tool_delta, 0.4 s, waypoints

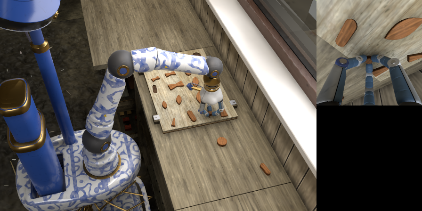R 210 1110 949, 7 100 2, 83 -7 56, 14, tips 0 -16 146, 12 7 146, -13 7 146. Base. Camera 1943, 0 75 66, 100 0 0

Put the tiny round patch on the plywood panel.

R500501492500500500505t500497500i502501500m499501500 B500500500
